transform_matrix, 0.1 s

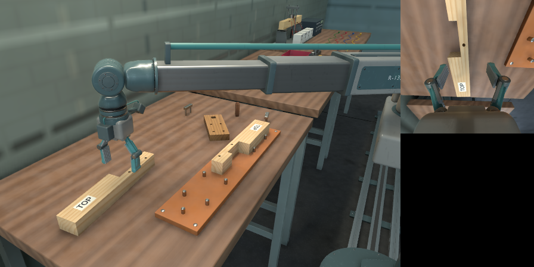R 700 615 89, 0 0 -100, -100 -10 0, 81. Camera 182 1088 522, 46 -76 -46, -86 -51 0
matrix: 0.098 -0.995 -0.003 0.700 -0.995 -0.098 -0.002 0.615 0.001 0.004 -1.000 0.089; gripper: 0.081

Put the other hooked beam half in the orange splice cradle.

matrix: 0.107 -0.994 0.002 0.717 -0.994 -0.107 -0.003 0.651 0.004 -0.001 -1.000 0.075
